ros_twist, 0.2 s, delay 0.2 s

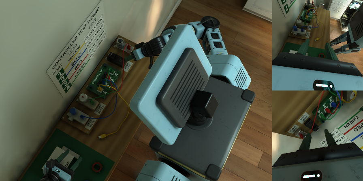R 438 -236 177, 59 17 -79, 30 86 41, 46. L 394 319 226, 1 -85 -53, -100 -1 0, 53. Base. Camera 73 360 1421, 19 -34 -92, -87 -50 1

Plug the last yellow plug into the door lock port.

right_twist: {linear: {x: -0.002, y: 0.203, z: -0.001}, angular: {x: 1.01, y: 0.39, z: -0.67}}
right_gripper: {position: 0.051}
left_twist: {linear: {x: 0.000, y: 0.000, z: 0.000}, angular: {x: 0.00, y: 0.00, z: 0.00}}
left_gripper: {position: 0.053}
cmd_vel: {linear: {x: 0.000, y: 0.000}, angular: {z: 0.00}}
